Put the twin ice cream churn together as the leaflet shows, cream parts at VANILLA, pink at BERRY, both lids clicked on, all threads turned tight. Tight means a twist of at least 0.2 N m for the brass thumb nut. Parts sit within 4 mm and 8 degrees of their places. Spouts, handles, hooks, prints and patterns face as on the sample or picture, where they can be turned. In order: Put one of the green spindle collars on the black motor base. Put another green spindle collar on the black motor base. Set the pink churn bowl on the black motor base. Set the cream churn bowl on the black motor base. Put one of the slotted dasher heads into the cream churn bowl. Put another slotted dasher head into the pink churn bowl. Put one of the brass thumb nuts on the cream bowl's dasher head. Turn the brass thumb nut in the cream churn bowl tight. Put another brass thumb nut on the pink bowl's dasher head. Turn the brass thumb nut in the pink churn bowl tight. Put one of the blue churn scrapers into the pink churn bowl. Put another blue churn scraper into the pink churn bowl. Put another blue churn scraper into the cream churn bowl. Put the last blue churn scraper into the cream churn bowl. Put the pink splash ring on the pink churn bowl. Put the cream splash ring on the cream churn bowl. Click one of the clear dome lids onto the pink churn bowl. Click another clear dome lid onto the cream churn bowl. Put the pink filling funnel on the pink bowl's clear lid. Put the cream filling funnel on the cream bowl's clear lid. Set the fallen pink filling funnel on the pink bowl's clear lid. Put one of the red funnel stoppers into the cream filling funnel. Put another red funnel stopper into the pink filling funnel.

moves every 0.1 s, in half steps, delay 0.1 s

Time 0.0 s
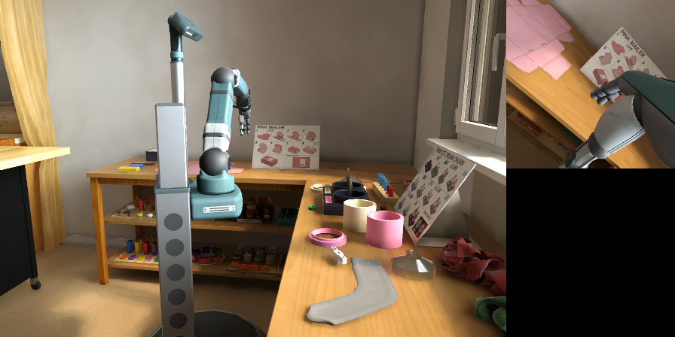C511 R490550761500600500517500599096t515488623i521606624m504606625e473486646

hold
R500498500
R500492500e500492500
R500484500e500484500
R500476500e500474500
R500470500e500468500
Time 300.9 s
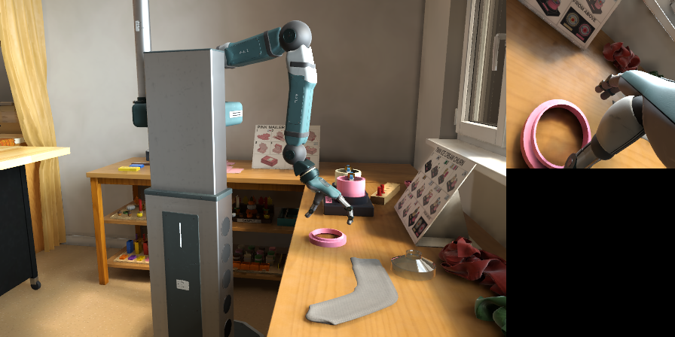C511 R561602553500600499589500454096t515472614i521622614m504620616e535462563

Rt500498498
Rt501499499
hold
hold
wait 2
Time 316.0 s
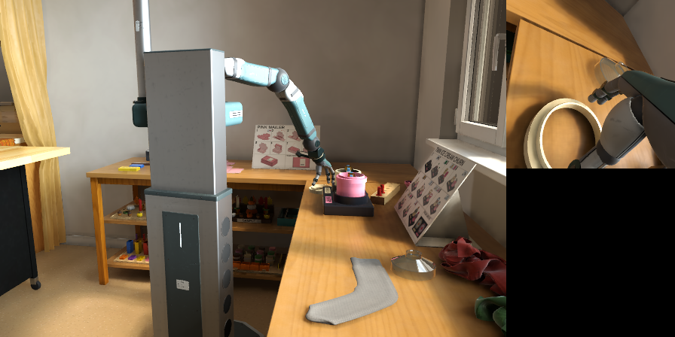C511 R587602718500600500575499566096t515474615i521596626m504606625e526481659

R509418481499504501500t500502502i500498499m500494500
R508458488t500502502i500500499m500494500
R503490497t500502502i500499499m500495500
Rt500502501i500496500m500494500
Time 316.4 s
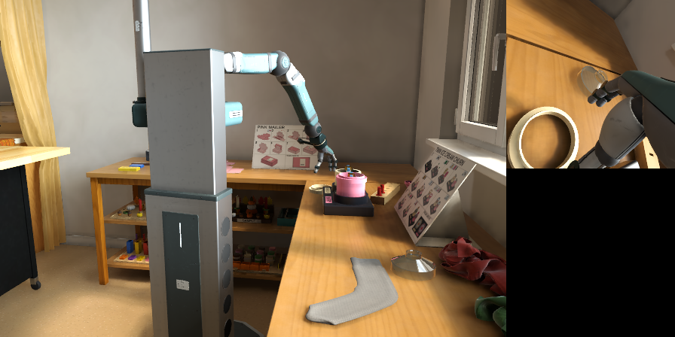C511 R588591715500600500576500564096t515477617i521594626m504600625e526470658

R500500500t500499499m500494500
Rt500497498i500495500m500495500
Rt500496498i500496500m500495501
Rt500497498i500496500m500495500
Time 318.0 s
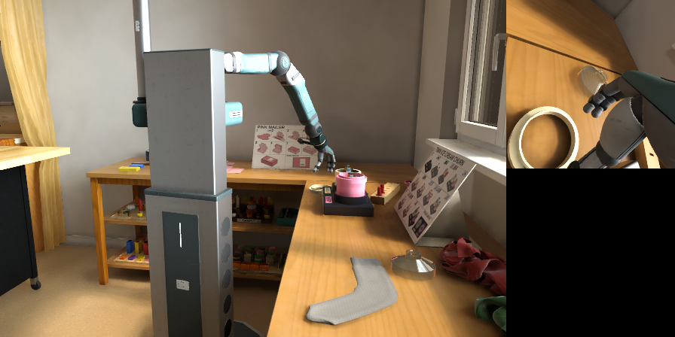C511 R588591715500600500576500565090t515468611i521571626m504575625e526470658

Ri500494500m500495500
Ri500494500m500495500
Ri500494500m500495500
Ri500494500m500495500
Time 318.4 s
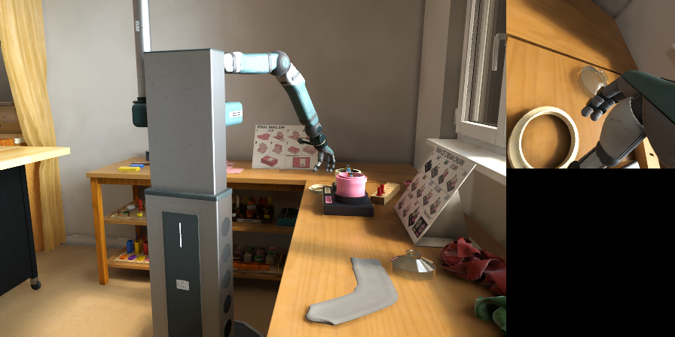C511 R588591715500600500576500565084t515467610i521563626m504569625e526470658

Ri500494500m500495500
Ri500494500m500495500
Ri500494500m500495500
Ri500494500m500495500
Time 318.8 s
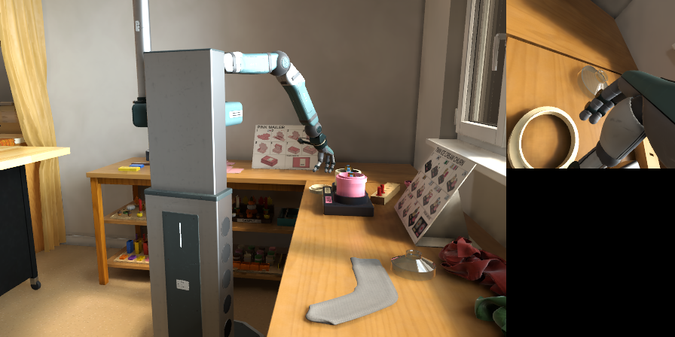C511 R588591715500600500576500565077t515467610i521557626m504563625e526470658

Ri500494500m500495500
Rm500495500
Ri500497499m500495500
Rm500494500
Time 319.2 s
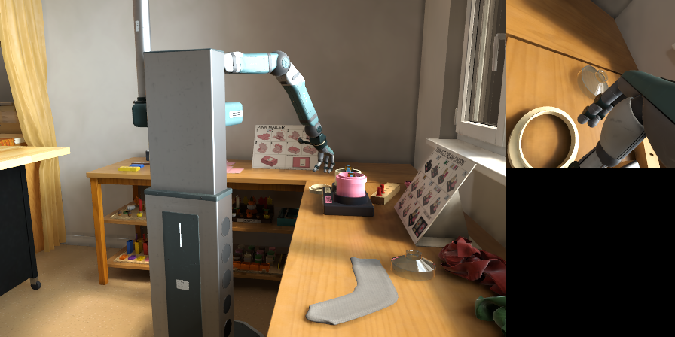C511 R588591715500600500576500565072t515467610i521551626m504557626e526470658

Rm500494500
Rt500502501i500499500m500499499
Rt500506504i500495498m500499498
Rt500505504i501500500m500498500
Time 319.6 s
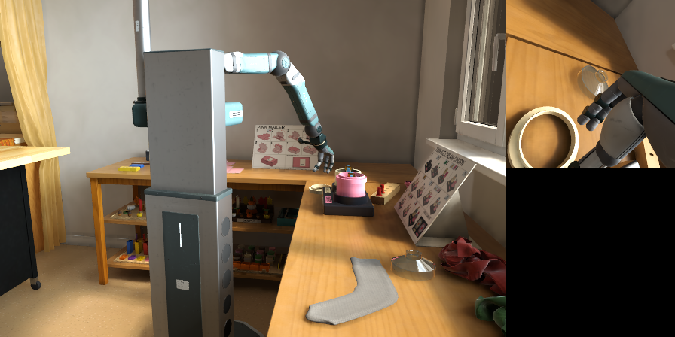C511 R588591715500600500576500565067t515469611i521549625m504553625e526470658

Ri500501501
Rt500501501
hold
hold
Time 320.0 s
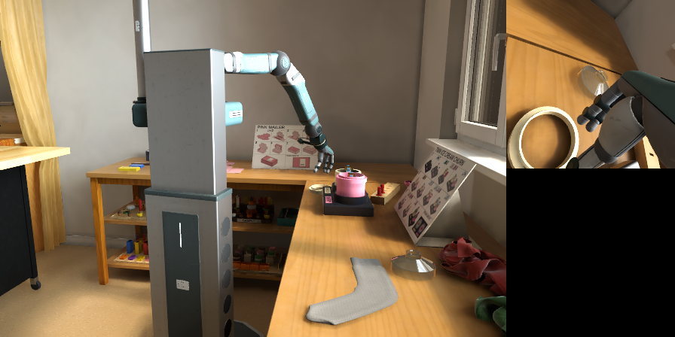C511 R588591715500600500576500565062t515472614i521549625m504550625e526470658

hold
Rt500499499i500498499m500498499
Rt500504502i499495498m500497498
Rt500501501i500503501m500501500
Rm500502501
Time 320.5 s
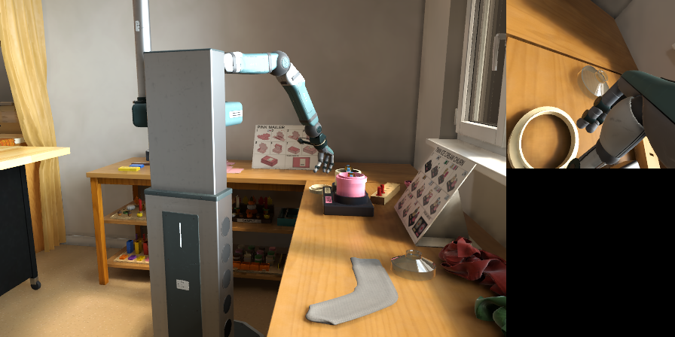C511 R588591715500600500576500565057t515474615i520543623m504548624e526470658

Rm500502501
Rt500501500
Rt500503501
Rt500504502
Rt500504502
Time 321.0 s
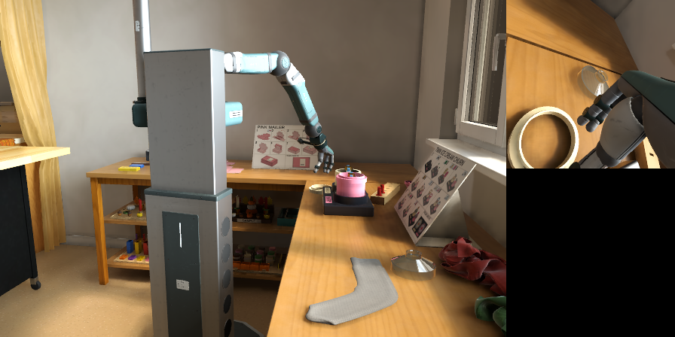C511 R588591715500600500576500565056t515478617i521549625m504550625e526470658

Rt500503502
hold
Rt500501501
Rt500501501
Ri500499499m500499499
Rt500504502i500495498m500497499
Rt500501500i500502500m500501500
Rt500501501m500501501
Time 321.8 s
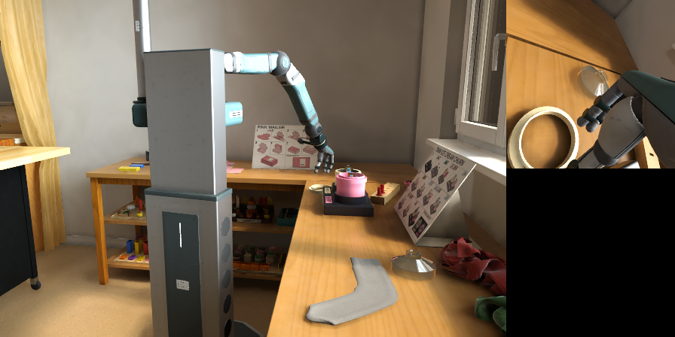C511 R588591715500600500576500565050t515481619i520544623m504549624e526470658

hold
hold
hold
Rt500503501i501504501
Rt500507503
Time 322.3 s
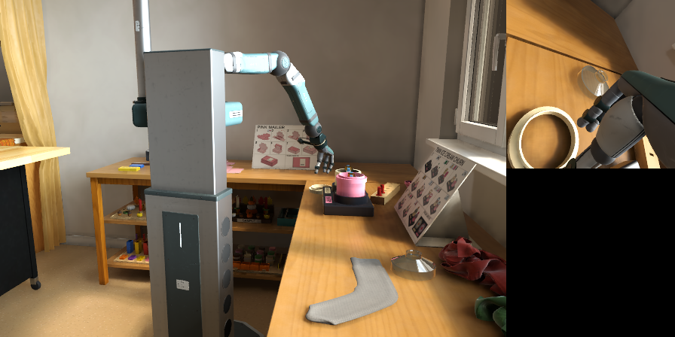C511 R588591715500600500576500565051t515482620i520546624m504550625e526470658

Rt500506503
R497506500t500519504i501527504m500527502
R493520502t500505502i500547503m500549500
R489536501500498500500t500493497i500565494m500558495
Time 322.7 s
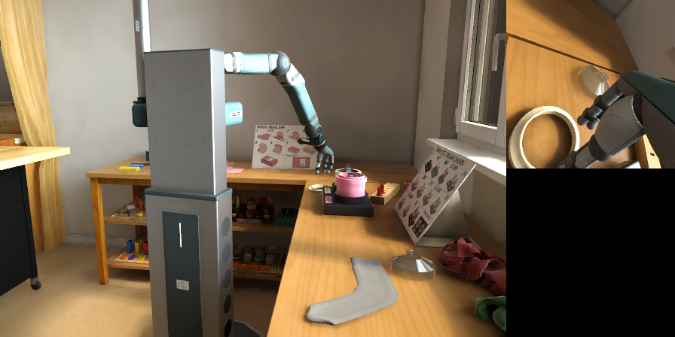C511 R587593715499600500576500565058t515496624i521565629m504573628e526472658

R486548501t500478491i500556485m500548487
R485550502500498500500t498478489i500538485
R487542502t497485491i500520487m500516491
R492526500501498499500t499493495i500508494
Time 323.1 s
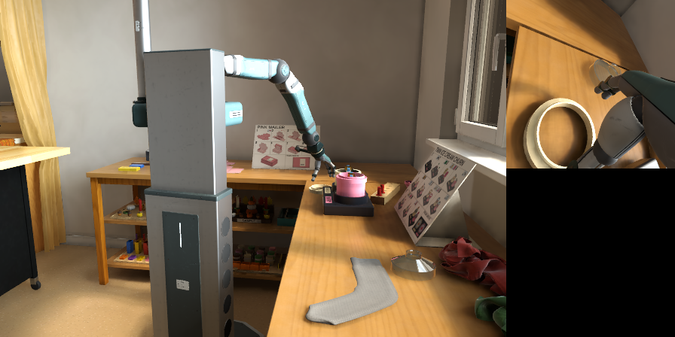C511 R585603716499600500575501566096t514472614i521621615m504621615e526480659

Rt502497498
R499502501t502499499
hold
hold
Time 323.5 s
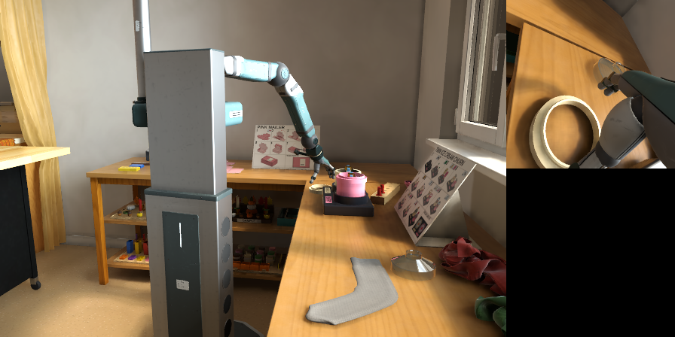C511 R584605716500600500575500566096t515469612i521624612m504624614e526481660

R500514500
R500530500
R500536500
R500534500500500500500
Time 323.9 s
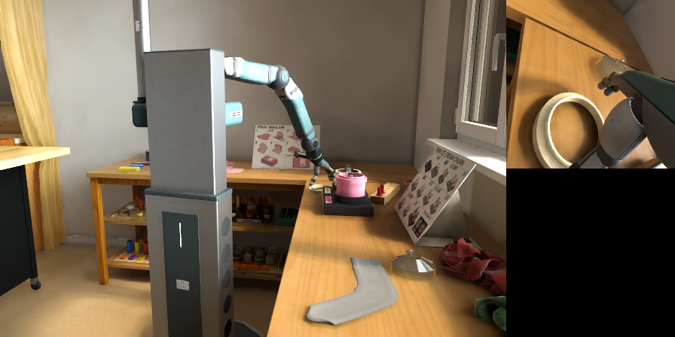C511 R584610716500600500575500566096t515469612i521624612m504624614e526486659

R500530500
R499526499
R499516499
R501506499
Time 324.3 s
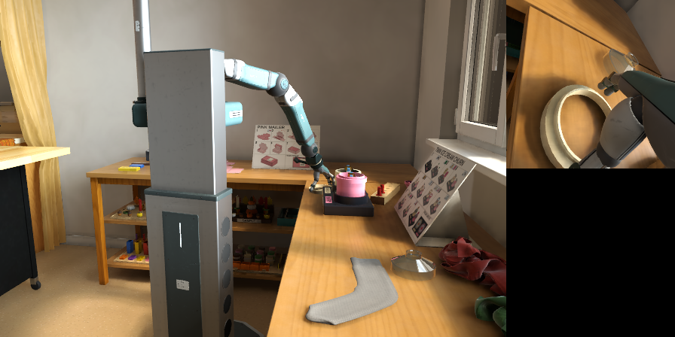C511 R584615716500600500575500566096t515469612i521624612m504624614e525491659

hold
R500500500
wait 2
Rt500505503i500495504m500495504
hold
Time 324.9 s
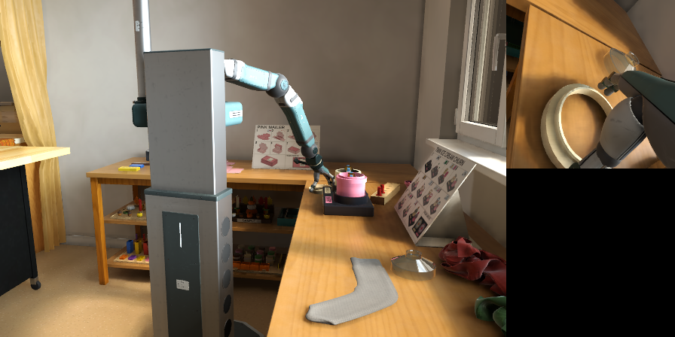C511 R584615716500600500575500566096t515470613i521623613m504624614e525492659

Ri500494504m500495504
Ri500494504m500494503
Rt500501501i500494504m500494504
Rt500501501i500495503
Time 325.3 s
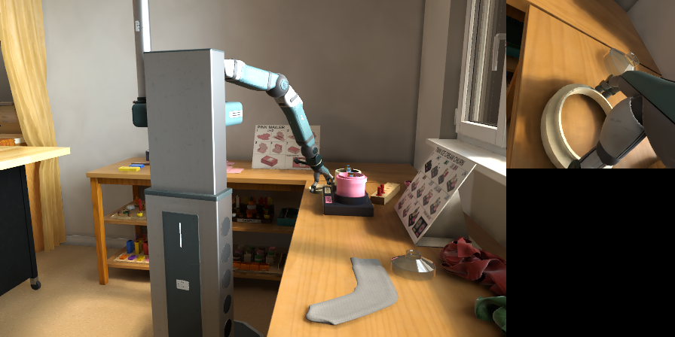C511 R584615716500600500575500566096t515475616i521616618m504616619e525492659

Rt500503502i500494503m500496503
Rt500504502i500495503m500495503
Rt500505503m500495503
Rt500501500i500501499m500494503
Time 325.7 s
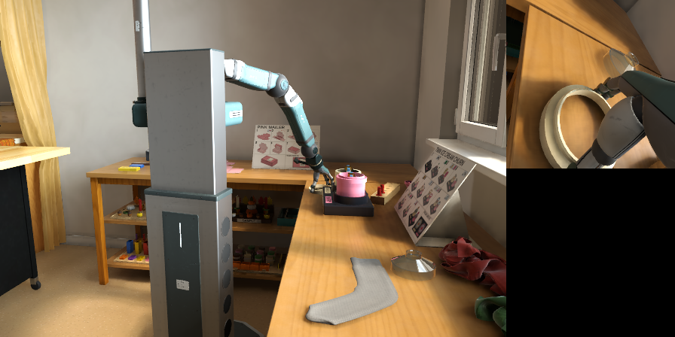C511 R584615716500600500575500566096t515478618i521612621m504612623e525492659

Rt500499500m500493503
Rt500499499i500501499m500493502
Rm500492502
Ri500501499
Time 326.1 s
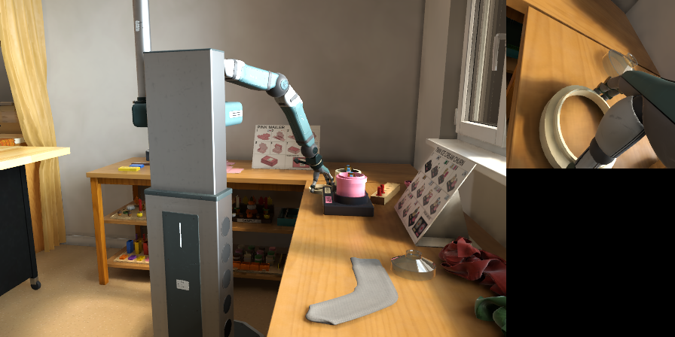C511 R584614716501600501575499566096t515477617i521613620m504610624e525491659

hold
Rt500501500i500500501m500498500
Rt500506503i500496502m500496501
Rt500512505i500492503m500494501
Rt500514505i500490503m500491501
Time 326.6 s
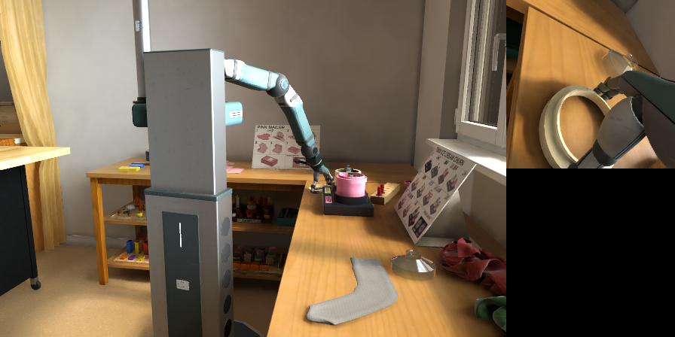C511 R584615716501600501575499566096t515479618i521611621m504610624e525491659

hold
R499490499t500513503i499491503m500488502
R499466499i499490503
R503436497t498511503
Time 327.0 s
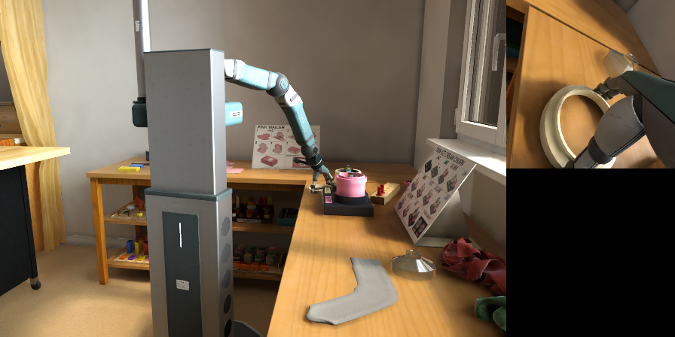C511 R584613716500600500575500566096t517482620i521611621m503610624e526488659

R505412494500502500500m501487502
R509400487499504501500
R513398477499504501500
R518402465499506501500
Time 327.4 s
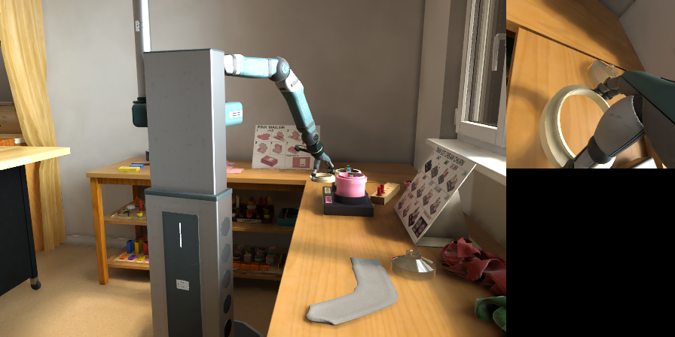C511 R585594714500600500576500565096t516482620i521611621m504610624e526468658

R525408455500508500500t497510502i500489504
R531420442500512500500
R536432430499514501500
R540448420499516501500
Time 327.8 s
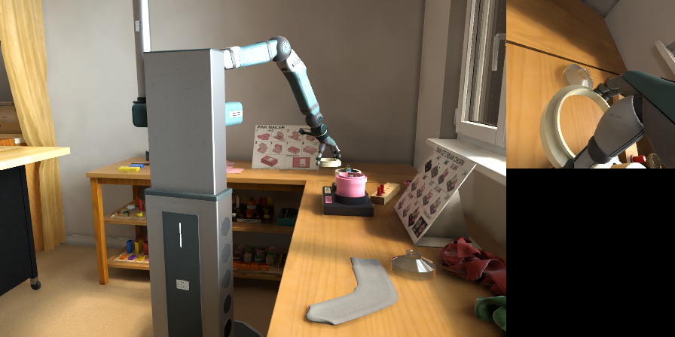C511 R591576703500600500581500559096t516482620i522611621m504610624e527452650

R542466411500516500500
R543482404500518500500
R542498403499518501500t497509502i499488504
R537508415499516501500
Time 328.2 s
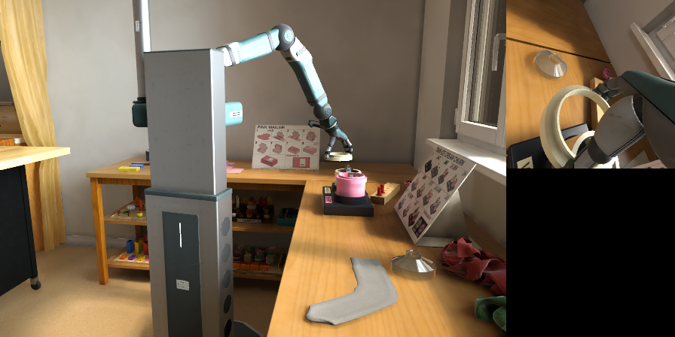C511 R600569684500600500588500548096t516482620i522611621m504610624e531446640

R528512433500512500500
R518508457499508499500
R507504480
Rt497508501m501487502
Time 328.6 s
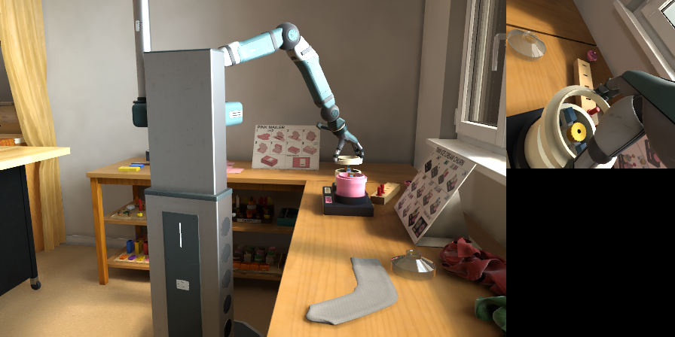C511 R605572672500600500591500541096t515482620i521611621m504610624e533447636

hold
hold
R501518499503504500500
R501534499504506501500
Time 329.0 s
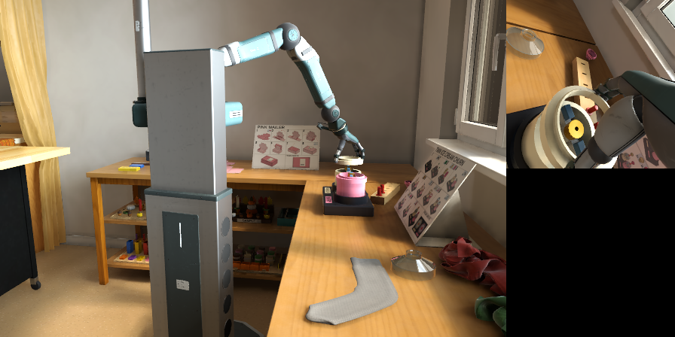C511 R605572672500600500591500541096t515481619i521611622m504609624e534449636

R500540500504506501500
R500536500
R500530500
R500522500t499508502m501487502
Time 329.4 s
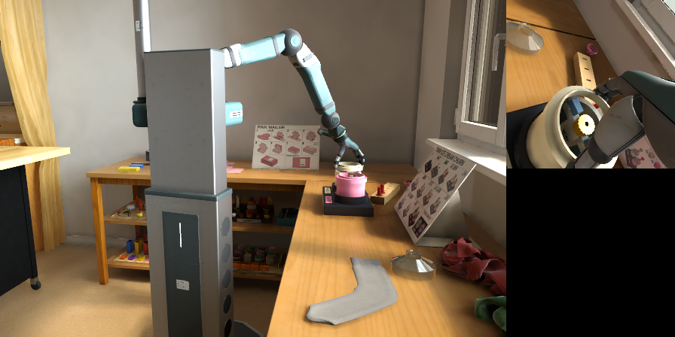C511 R605580672499600502593500538096t515481619i521610622m504609624e536455637

R500514500
hold
hold
Rt499506502i499492503m501491502
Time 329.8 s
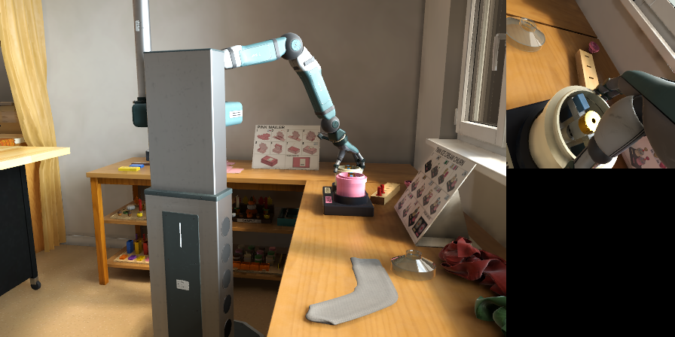C511 R605582672500600503593499538096t515481619i521611622m504609625e536456637

Rt500502501i500497501m500497501
Rt500499499i500501499m500501499
Rt498497498i500503498m500503498
Rt500495497i500505497m500505497
Rt501488491i500513490m500516487
Rt498490493i500511492m500513490
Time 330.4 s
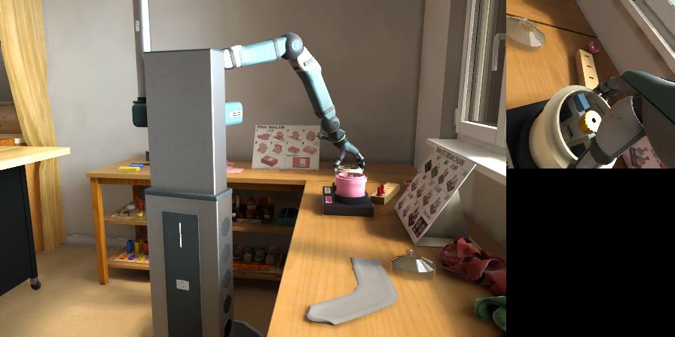C511 R605583672499600502593500538096t515476617i522615619m504613622e536456637

Rt500495496
Ri499502499
hold
R500496500
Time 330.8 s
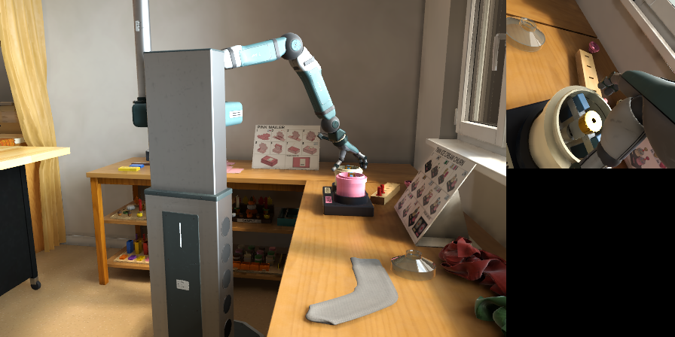C511 R605582672499600502593500538096t515469611i521624612m504625613e536456637

R500482500
R500466500
R499460499
R499466499
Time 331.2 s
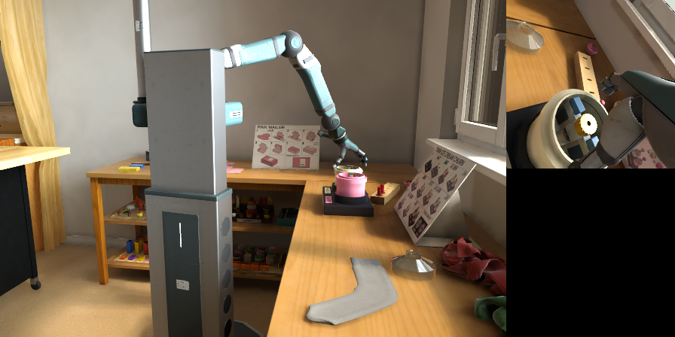C511 R605578672500600503593499538096t515469612i521624612m504625613e535451636

R500480500
hold
hold
hold
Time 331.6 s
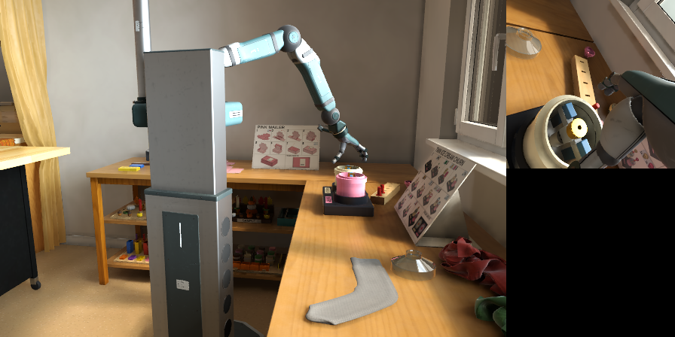C511 R605574672499600502593500538096t515469612i521624612m504625613e534449636

R500488476500504500500t500506505i500487509m500488509
R500480446500510500500t500511507
R499478418500514500500i500486509m500487509
R499482400499516501500t500507504i500486507m500487506
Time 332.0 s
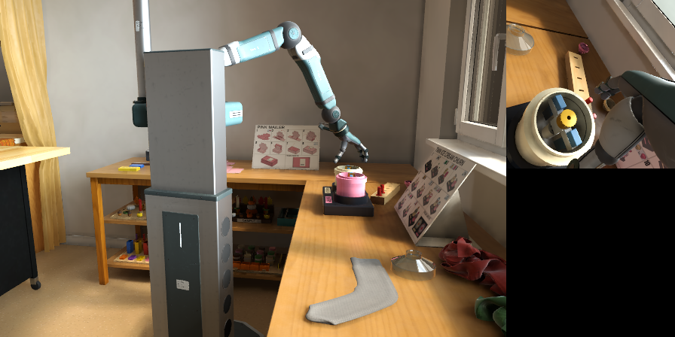C511 R605571662500600503595500532096t515478617i521612621m504614622e534445631

R501488391499518501500t500504502i500487504m500487503
R501496388500520500500t500504502i500488503m500487502
R501500385500520500500t500507503i500490500m500488500
R501502385500520500500t500508504i500488500m500487500
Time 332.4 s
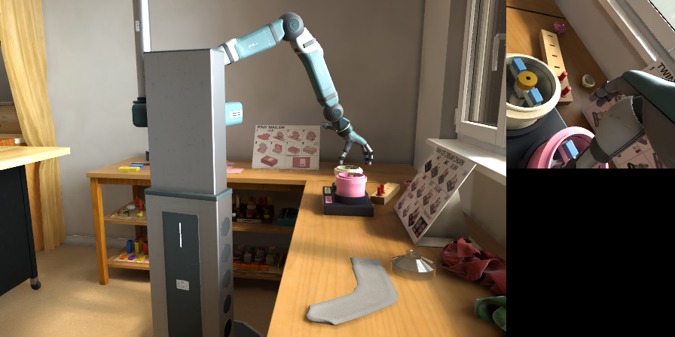C511 R605570639500600503598500518096t515484621i521596626m504598625e535440619

R503506387500520500500t500510504i500489500m500488500
R501510385499520501500t500509502i500490500m500488500
R501512385499520501500t500509501i500495500m500495500
R500512387500520500500t500512500i500496500m500496500
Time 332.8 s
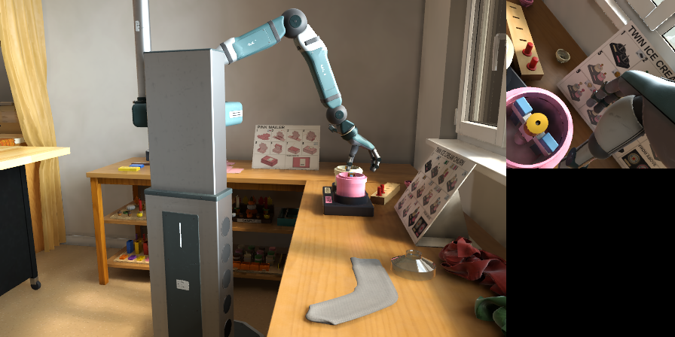C511 R606571615500600502600500503074t515495624i521584625m504584625e537440607

R498512385499522499500t500512500
R498514385499522499500t500512500
R500516387499520501500t500501500i500498500m500498500
R500516387499520501500t500505500i500495500m500497500
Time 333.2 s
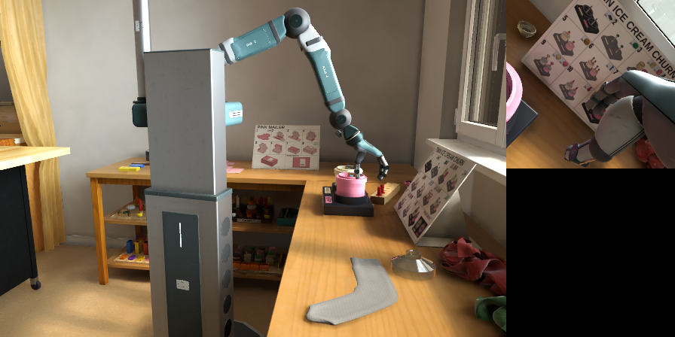C511 R606574592500600502599500487060t515508625i521582625m504583625e538443595

R500516387499520499500t500501500i500499500m500499500
R500518387499520499500t500508500i500497500m500498500
R500518387500520500500t500503500i501503500m500501500
R500518387499520501500
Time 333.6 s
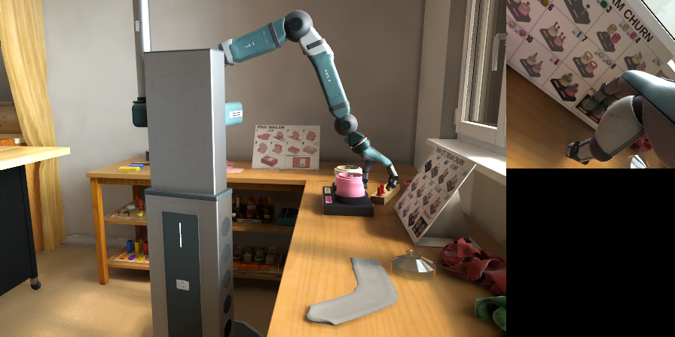C511 R607578568500600501596500472053t515512625i521579626m504581625e538448583

R497520387499518501500t500499500m500502500
R497522387499518499500
R499520388499518499500
R499520388499518499500
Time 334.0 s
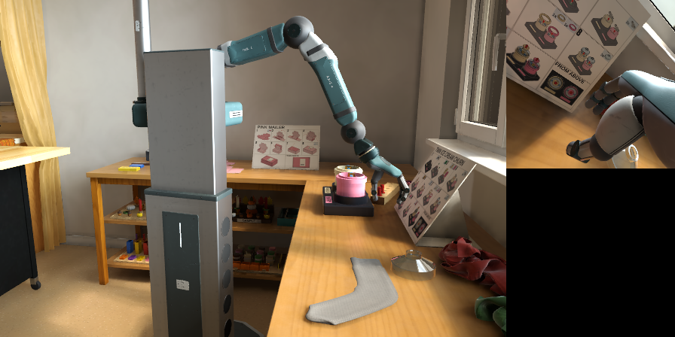C511 R607583545500600501591500459056t515511625i521582626m504582625e536455571

R499522388500516500500
R499522388500516500500
R499522388499516499500
R499522391499514499500
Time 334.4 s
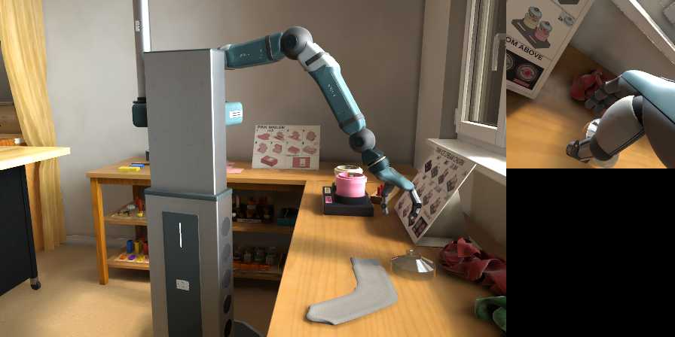C511 R607587521500600501585501448056t515511625i521582626m504582625e534465560

R497524393497514500500
R497522395499512499500
R498518412499510499500
R498512436500508500500
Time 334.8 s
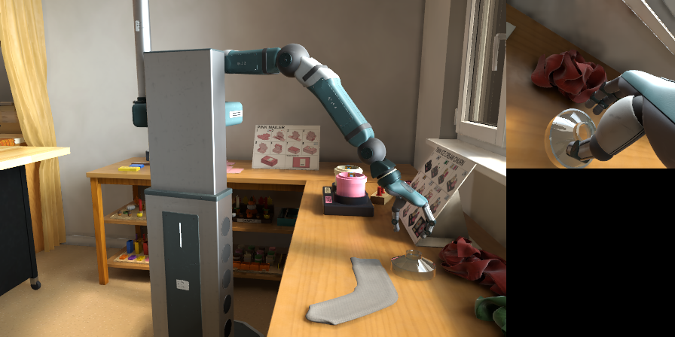C511 R607592500500600500580500440056t515511625i521582626m504582625e530479552

R498506466
R498502487
R499500499499500499500
hold
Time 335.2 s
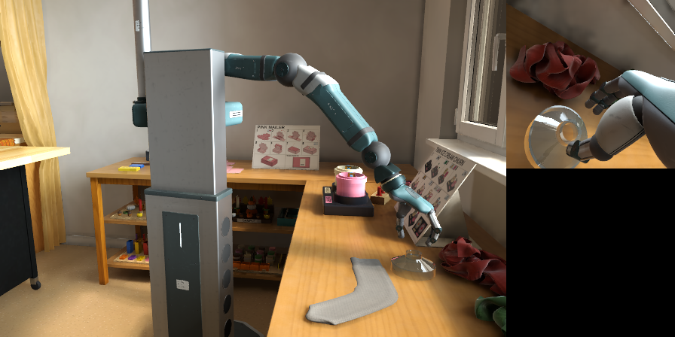C511 R607593496500600500579501439056t515511625i521582626m504582625e529483551

hold
R500514500
R503528500
R501538501
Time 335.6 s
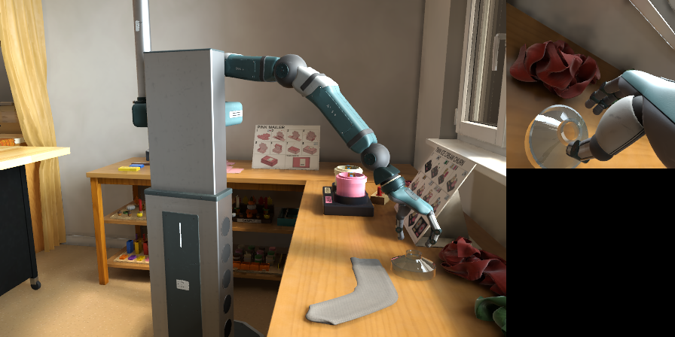C511 R607596496500600500579500439056t515511625i521582626m504582625e529486551

R500536500
R500532500
R500526500
R499516501
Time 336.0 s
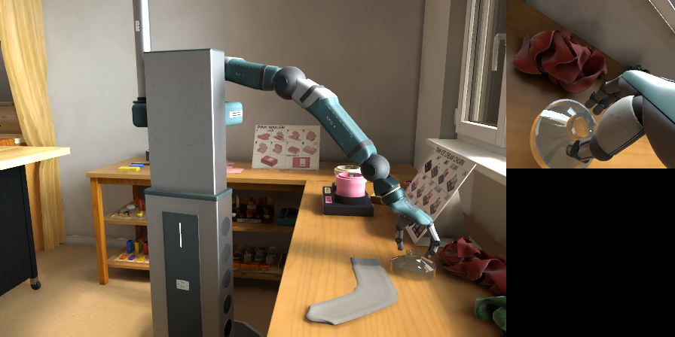C511 R607603496500600500579500439056t515511625i521582626m504582625e528494552

hold
R500500500
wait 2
Rt500505500i500495500m500495500
hold
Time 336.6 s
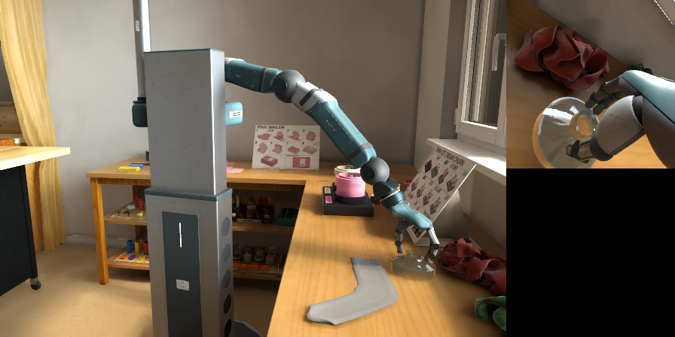C511 R607604496500600500579500439056t515511625i521582626m504582625e528495552

Rt500505500i500495500m500495500
Rt500504500i500495500m500495500
Rt500504500i500495500m500495500
Rt500504500i500494500m500495500
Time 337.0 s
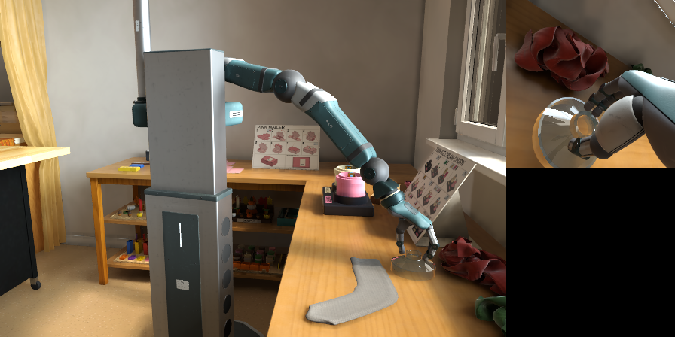C511 R607604496500600500579500439043t515517625i521575626m504576625e528494552

Rt500504500i500494500m500495500
Rt500505500i500494500m500495500
Rt499500500i500499500m500495500
Rm500495500
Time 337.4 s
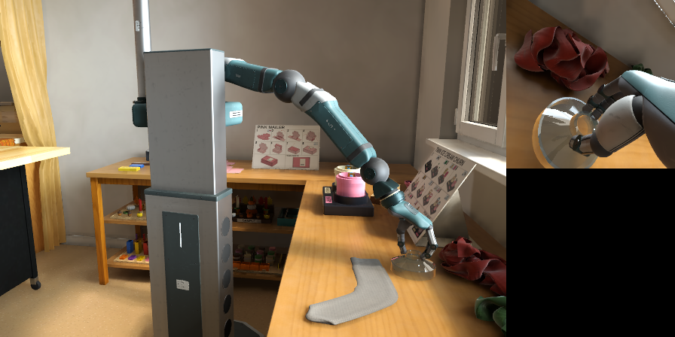C511 R607603496500600500579500439035t515520625i522570626m504570625e528494552

Rt500507499i499495499m500499500
Rt501518496i499488497m500497498
Rt502522495i499486497m500496498
Rm500495498
R500496500t502521495i500486496m500494498
R500474506500498500500i500485496
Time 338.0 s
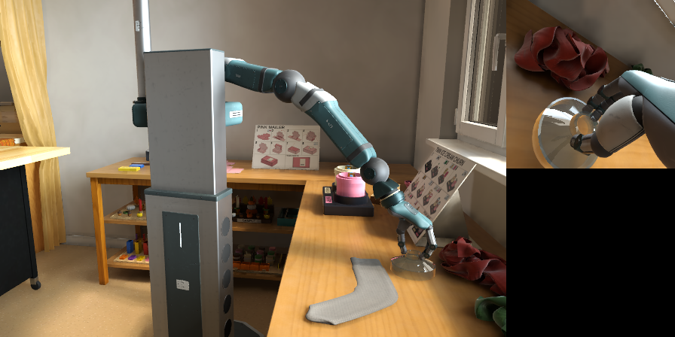C511 R607603496500600500579500439032t515521624i521569626m504569625e528494552

R499450516t502521495
R499432540500494500500t502523494i499484495m501493498
R496428567500492500500t503525493
R494434584500490500500t503527492i498482494m500492497
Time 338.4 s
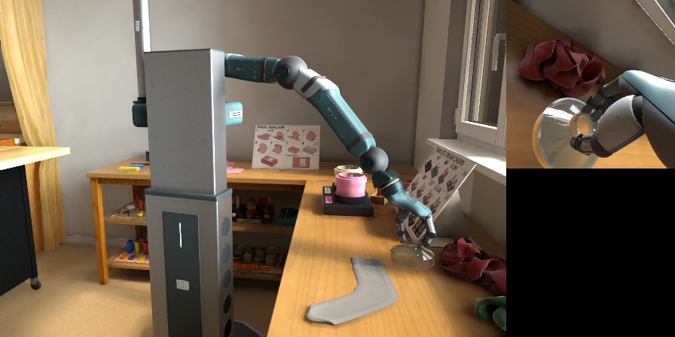C511 R607593502500600500581500441032t515521624i522569626m504568625e531475554

R495444592501488501500t503528492
R496450596501486501500
R497454602501486501500
R495460604501486501500
